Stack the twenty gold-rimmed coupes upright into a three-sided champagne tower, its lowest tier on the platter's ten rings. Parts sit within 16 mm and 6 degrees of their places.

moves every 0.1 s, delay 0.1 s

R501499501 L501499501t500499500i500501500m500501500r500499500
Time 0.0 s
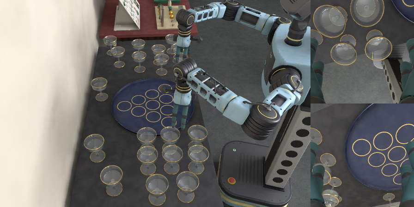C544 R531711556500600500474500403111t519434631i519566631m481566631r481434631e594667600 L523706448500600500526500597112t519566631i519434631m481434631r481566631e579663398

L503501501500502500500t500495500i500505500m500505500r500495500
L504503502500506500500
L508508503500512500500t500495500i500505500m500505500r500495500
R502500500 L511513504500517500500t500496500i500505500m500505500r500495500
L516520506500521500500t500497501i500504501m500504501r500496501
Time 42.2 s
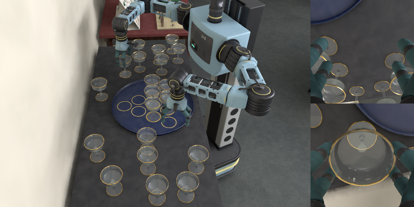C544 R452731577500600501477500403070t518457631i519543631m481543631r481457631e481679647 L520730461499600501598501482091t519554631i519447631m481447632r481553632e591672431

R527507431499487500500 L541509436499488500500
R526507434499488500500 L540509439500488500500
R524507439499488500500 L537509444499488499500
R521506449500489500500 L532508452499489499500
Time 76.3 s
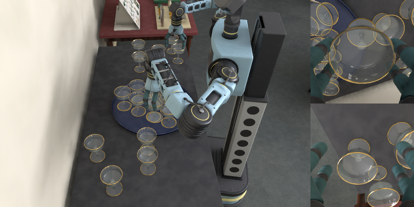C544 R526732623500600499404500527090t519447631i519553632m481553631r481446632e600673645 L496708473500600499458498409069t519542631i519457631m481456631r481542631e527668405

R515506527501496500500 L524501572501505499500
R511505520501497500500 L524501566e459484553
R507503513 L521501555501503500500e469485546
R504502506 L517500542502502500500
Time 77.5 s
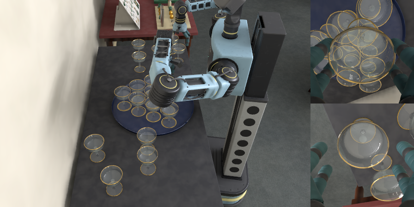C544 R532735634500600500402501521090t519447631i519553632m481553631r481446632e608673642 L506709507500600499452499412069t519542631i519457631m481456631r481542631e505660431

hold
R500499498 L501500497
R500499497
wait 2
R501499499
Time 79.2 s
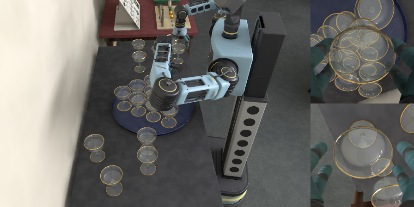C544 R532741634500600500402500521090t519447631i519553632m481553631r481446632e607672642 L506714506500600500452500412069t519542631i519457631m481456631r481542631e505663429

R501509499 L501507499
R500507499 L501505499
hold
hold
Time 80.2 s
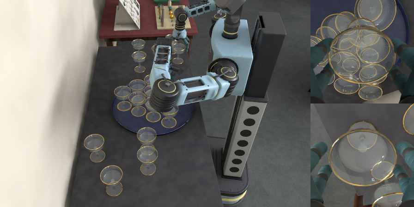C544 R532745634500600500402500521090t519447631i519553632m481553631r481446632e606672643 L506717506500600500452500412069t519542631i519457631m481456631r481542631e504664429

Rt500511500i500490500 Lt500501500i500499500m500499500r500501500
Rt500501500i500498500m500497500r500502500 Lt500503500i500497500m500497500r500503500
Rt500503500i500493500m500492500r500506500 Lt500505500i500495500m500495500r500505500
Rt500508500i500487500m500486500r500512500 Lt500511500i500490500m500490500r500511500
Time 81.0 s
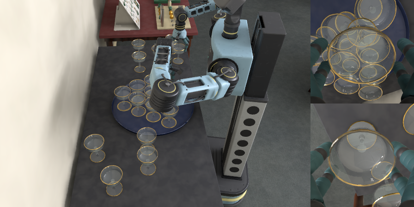C544 R532745634500600500402500521070t519456631i519543632m481543631r481457631e606672643 L506718506500600500452500412091t519554631i519447631m481446631r481553631e504664429

R501485499 L501492499
R500473499 L501485499
R499460498 L500478497
R498447494500499500500e501505500 L498472492
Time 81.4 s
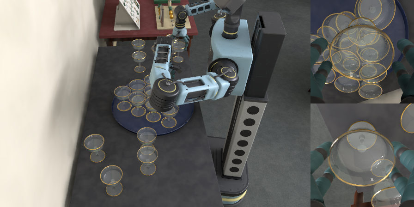C544 R532741634500600500402500521070t519456631i519543631m481543631r481457631e607672643 L506715506500600500452500412091t518554631i519447631m481447631r481554632e505664429

R495438488500498500500 L495469484500501500500
R490435477500496500500 L491472472500502500500
R484439466500496499500 L487478461500503500500
R477451453500495499500 L483486453500504500500
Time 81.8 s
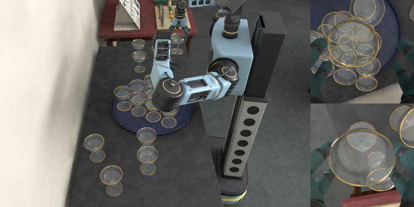C544 R530725631499600500402499520070t519456631i519543631m481543631r481457631e606673643 L505707502500600500451500413091t518554631i519447631m481447631r481554632e507661426

R472463444500495499500 L481494449499505500500
R469475436499495500500 L481502448499505500500
R469483432499495500500 L482510448499505500500
R472489430499495500500 L483517450499504500500
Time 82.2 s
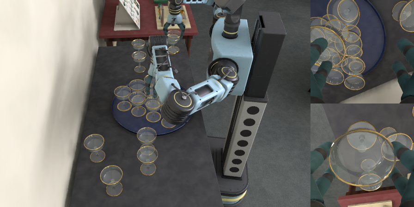C544 R521711613500600500401500514070t519456631i519543631m481543631r481457631e590674647 L498704486500600501446501416091t518554631i519447631m481447631r481554632e515664415

R474492427499495500500 L483524452499504500500
R479494426499495500500 L484530455499504500500
R483496424499495501500 L485535458499505500500
R487498423499495501500e426497471 L487539462499505501500
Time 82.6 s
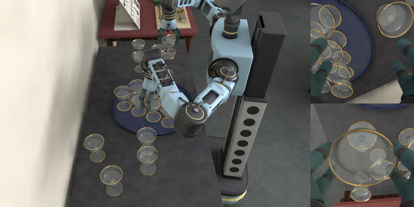C544 R514709595500600500400500509070t519456631i519543631m481543631r481457631e566675646 L494710473501600500443501418091t518554631i519447631m481447631r481554632e526670405

R489499423499494500500 L488541465500505501500
R490499423499494500500 L489541467500505501500
R491499423499495500500e437484452 L490539469500504501500
R491499423499495500500e443481448 L492534473499504501500
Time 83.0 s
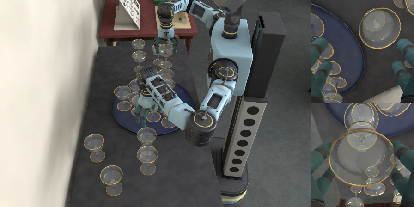C544 R509708568501600500400501503070t519456631i519543631m481543631r481457631e543674636 L489724461501600501438501421091t518554631i519447631m481447631r481554632e534675400

R491498424499495501500 L493528478499504501500
R492498430499495501500 L495521484
R493499438499495501500 L497515489500503500500
R495499452 L499509494
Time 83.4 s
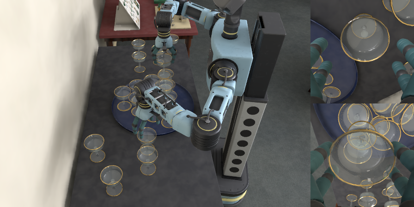C544 R507708548501600500400501498070t519456631i519543631m481543631r481457631e526669620 L487732454500600500436500424091t518554631i519447631m481447631r481554632e538677398

R496500465 L500504497
R498500480
hold
R500499497
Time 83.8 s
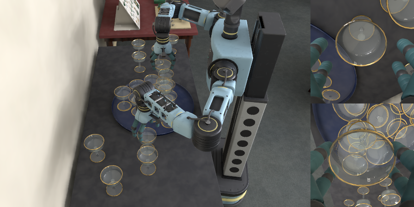C544 R505708535500600500400500495070t519456631i519543631m481543631r481457631e520668609 L486735453501600500434501425091t518554631i519447631m481447631r481554632e539677398

R501499499
hold
hold
hold
hold
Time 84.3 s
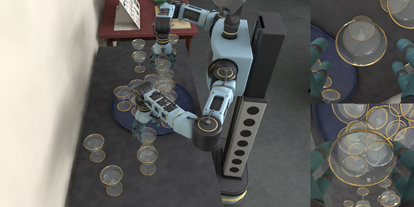C544 R505708534500600500400500495070t519456631i519543631m481543631r481457631e519668608 L486735453500600500434501425091t518554631i519447631m481447631r481554632e539677398

R501499502 L501499502
R502499503 L501498503
hold
hold
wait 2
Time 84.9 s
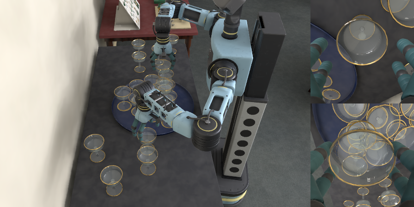C544 R505708535500600500400500495070t519456631i519543631m481543631r481457631e519668608 L486735453500600500434501425091t518554631i519447631m481447631r481554632e539677398

R501502497 L501503500
R501505494501499500500 L502508500
R501510490 L502514500
R501514488 L502518500499500501500
R501517489500500500500 L501518500
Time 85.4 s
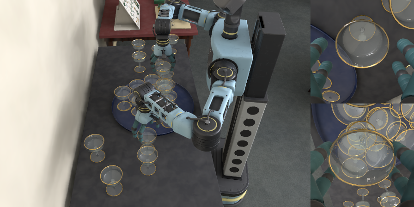C544 R505709533500600500400500495070t519456631i519543631m481543631r481457631e519668607 L486737453500600500434501425091t518554631i519447631m481447631r481554632e539677398

R501517492 L501517501
R501515495 L501515501
R501513498 L501512501
R501510500 L501510501
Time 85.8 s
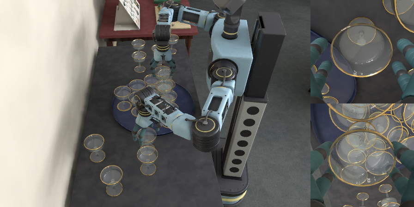C544 R505715530500600501400500495070t519456631i519543631m481543631r481457631e517670604 L486742453500600499434499425091t518554631i519447631m481447631r481554632e538678398

R501507501 L501507501
hold
R501501501
hold
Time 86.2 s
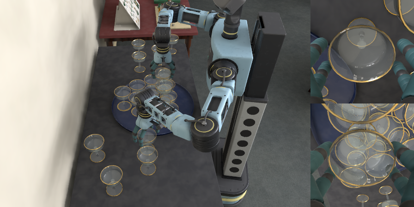C544 R505717530500600500400500495070t519456631i519543631m481543631r481457631e517672604 L486745453500600499434499425091t518554631i519447631m481447631r481554632e538679398

hold
R501499501
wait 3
R501500501t499505500i501492500m501491500r501508500 Lt500491500i500508500m500509500r500492500
Rt500501500i500499500m500499500r500501500 Lt500488500i500511500m500511500r500489500
Rt500498500i500502500m500502500r500498500 Li500511500m500510500r500489500
Rt500496500i500504500m500504500r500496500 Lt500498500i500504500m500504500r500496500
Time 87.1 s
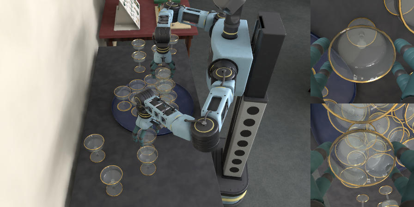C544 R505717530500600500400500495071t519456631i519543631m481543631r481456631e517672604 L486745453500600499434499425083t518549631i519450632m481450631r481550632e538679398

Rt500492500i500508500m500509500r500492500 Lt500495500i500508500m500509500r500493500
Rt500491500i500509500m500510500r500490500 Lt500490500i500515500m500516500r500487500
Rt500495500m500507500r500494500 Lt500489500i500516500r500485500
Ri500503500m500503500 Lm500515499
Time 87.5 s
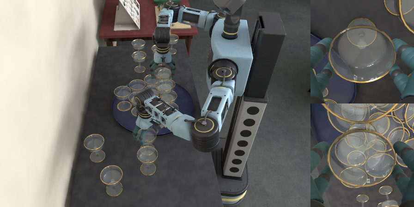C544 R505717530500600500400500495085t519448631i519550632m481551631r481449632e517672604 L486745453500600499434499425072t518544631i519456631m481456631r481543632e538679398

R501497501 L501498500
R501493501 L502493501r500487499
R501484502 L501487501
R500473505 L501477501
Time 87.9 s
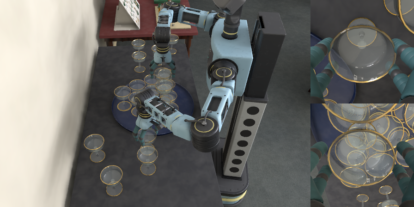C544 R505717530500600500400500495090t519447631i519553631m481553631r481447632e517672604 L486745453500600499434499425071t518544631i519457632m481457631r481543632e538679398

R496466514500499500500 L500469504500498500500
R489466531500498500500e512483521 L497460512500496500500
R482474548500497500500e520482534 L494456523500492500500
R477486561500496500500e526489543 L490455534500488500500
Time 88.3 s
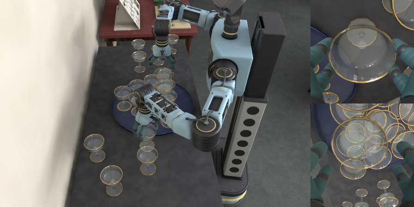C544 R503708533500600500400500494090t519447631i519553631m481553631r481447632e519668606 L486737454500600500435499424071t518544631i519457632m481457631r481543632e538678398

R474500568500495500500 L488456542500484500500
R473511569500494500500 L487459547500482499500
R473520569500494500500 L486462550501482500500
R474525567501494500500 L486464552501482500500
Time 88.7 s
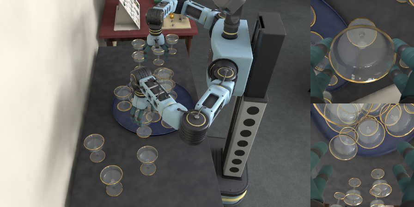C544 R495706552500600500401500489090t519447631i519553631m481553631r481447632e527667620 L482724465500600499447499415071t518544631i519457632m481457631r481543632e527675404

R475529567501494500500 L486466554501481500500e457483540
R475531566501494501500 L487468555500481500500
R475533566501494501500 L489472557500481500500
R475533565501494501500 L493476559500482501500
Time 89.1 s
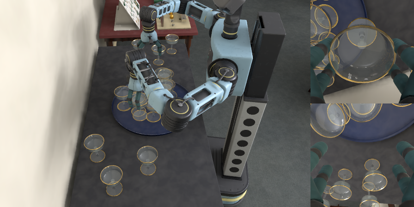C544 R488713570501600499401501484090t519447631i519553631m481553631r481447632e535672630 L478715479500600500463500407071t518544631i519457632m481457631r481543632e514671415

R475533565501494501500 L498481560501482501500
R475534564501494500500e514510511 L505488560501481501500
R476533562501494501500e511512507 L510495557501481500500
R477531557501494501500 L513500550501482500500
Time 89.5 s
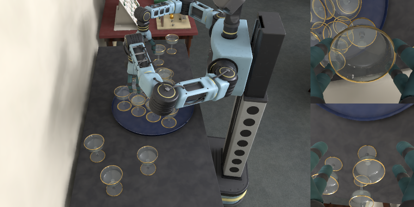C544 R479724592501600499403501476090t519447631i519553631m481553631r481447632e541677635 L475707499500600500484500401071t518544631i519457632m481457631r481543632e504667430

R481527549501495501500 L514503541501484500500
R485521537501496501500 L512503530501487500500
R490514525501497501500 L509503520501491500500
R494507514 L506501511
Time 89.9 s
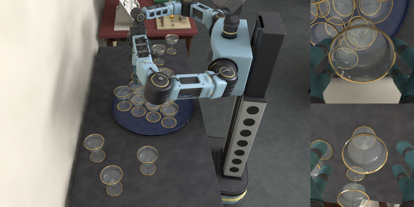C544 R472733608501600499404500471090t519447631i519553631m481553631r481447632e543680636 L479708514500600500502500400071t518544631i519457632m481457631r481543632e499666441

R498503506
hold
R501500499500500500500
hold
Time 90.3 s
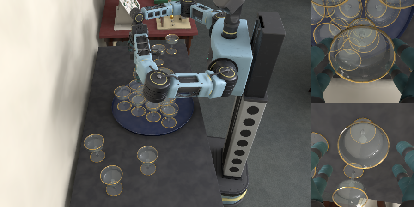C544 R471735612500600500405500469090t519447631i519553631m481553631r481447632e543680636 L480708517501600500507500400071t518544631i519457632m481457631r481543632e498666443

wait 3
R500499498 L501500498
R500499497 L500500497
hold
hold
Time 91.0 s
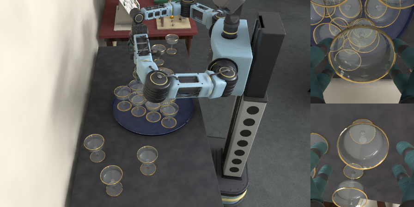C544 R470735612500600500405500469090t519447631i519553631m481553631r481447632e543680636 L480708516501600501507500400071t518544631i519457632m481457631r481543632e499666443

hold
hold
R501502500 L506501500500499501500e501496499
R501506500 L510504500
R502512500 L515508500
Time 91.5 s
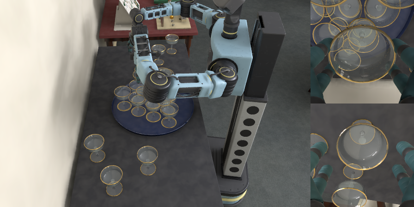C544 R470735611500600500405500469090t519447631i519553631m481553631r481447632e543680636 L480709516500600501507501400071t518544631i519457632m481457631r481543632e499666443

R502516499 L517512500
R501518499 L515515500
R501517499 L511516500
R501515499 L507515500
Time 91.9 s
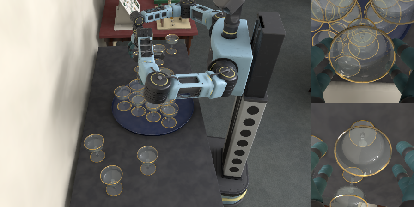C544 R470740611500600500405500469090t519447631i519553631m481553631r481447632e543682636 L484712516500600500507500400071t518544631i519457632m481457631r481543632e499666442

R501512500 L504513500
R501509500 L502510499
R501507500 L501507499
L501504499
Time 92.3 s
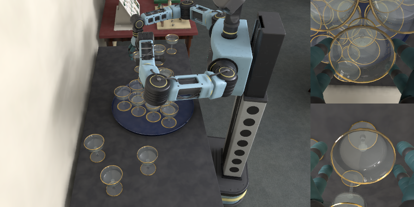C544 R470744612500600500405500469090t519447631i519553631m481553631r481447632e543684636 L486717517500600500508500400071t518544631i519457632m481457631r481543632e499668441

hold
hold
R501499499
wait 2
Rt500512500i500489500m500488500r500511500 L501501499t500495500i500507500m500507500r500493500
Lt500501500i500501500m500501500r500500501
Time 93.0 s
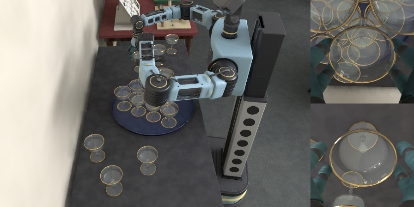C544 R470745612500600500405500469089t519447631i519553631m481553631r481447632e543684636 L486717517500600500508500400071t518544631i519457632m481457631r481543632e499669441

Rr500510500 Lt500502500i500498500m500498500r500502500
Rt500501500i500497500m500497500r500503500 Lt500504500i500496500m500496500r500504500
Rt500504500i500491500m500492500r500509500 Lt500508500i500491500m500491500r500509500
Rt500509500i500483500m500485500r500516500 Lt500508500i500491500m500490500
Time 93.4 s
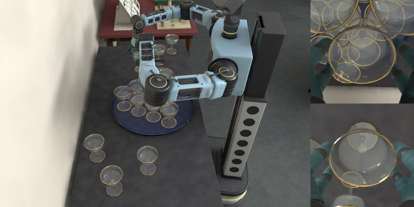C544 R470745611500600500405500469073t519456631i519546631m481545631r481455631e543684636 L486718517500600500508500400077t519547631i519453632m481454631r481546632e499669441

Ri500484500 Lt500505500i500495500m500494500
hold
R501497499 L501496499
R501493499 L501491499
R501486499 L500482498
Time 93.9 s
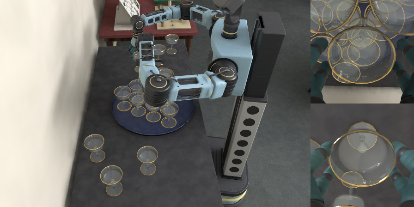C544 R470745611500600500405500469070t519457631i519544632m481543631r481455632e543684636 L486718517500600500508500400090t519553631i519447632m481447631r481553632e499669441

R501478499 L499471497
R502470495 L493466488r500500499
R502464489500499500500 L482465475
R503460479500498500500e494485497 L471473461499500500500
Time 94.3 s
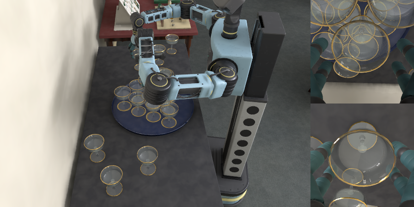C544 R470740611500600500405500469070t519457631i519544632m481543631r481455632e543682636 L485711516500600501507501400090t519553631i519447632m481447631r481553632e499666441

R504459468500496500500 L463484451
R506460459501495500500 L459497446e513501471
R507463454501494500500 L458508444
R507466450500494500500 L458516444
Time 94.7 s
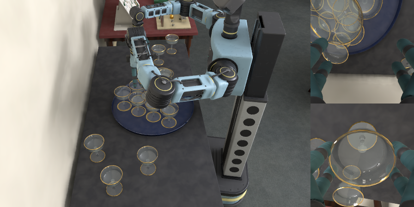C544 R471728604500600500406500466070t519457631i519544632m481543631r481455632e541678635 L475704503500600500507500400090t519553631i519447632m481447631r481553631e502665433

R508468449500494500500 L458522445
R508470448500495500500 L459525446
R509472447500495500500 L459528446
R509475446500494500500 L460529446
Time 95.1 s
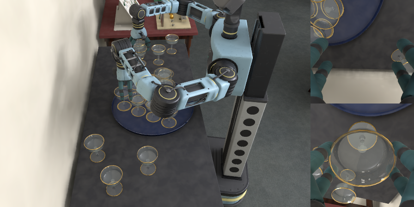C544 R473718588500600500408500461070t519457631i519544632m481543631r481455632e536675631 L462710487500600500507500400090t519553631i519447632m481447631r481553631e506668425

R510478444500494500500e477487475 L459529446
R511482443499494500500 L459529447
R511486443499494500500 L460530447
R512490444499494499500 L460530448e497507504
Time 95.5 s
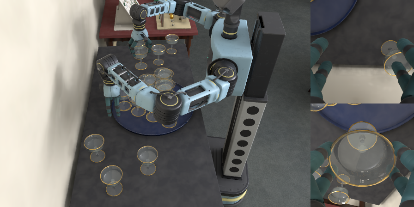C544 R476711571499600501411500455070t519457631i519544632m481543631r481455632e529671624 L449718470501600501507500400090t519553631i519447632m481447631r481553631e508672422

R512493445500494500500 L461531448
R512495449500494500500 L462529451
R511497456500495500500 L466526455
R509498465499496500500 L472521463
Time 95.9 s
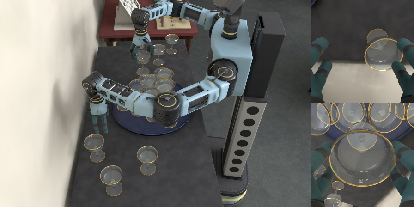C544 R479709554500600501414500450070t519457631i519544632m481543631r481455632e523670615 L437728455501600501507501400090t519553631i519447632m481447631r481553631e507675423

R507499475499497500500 L479516473
R505499484 L486511483
hold
R502499497500499500500
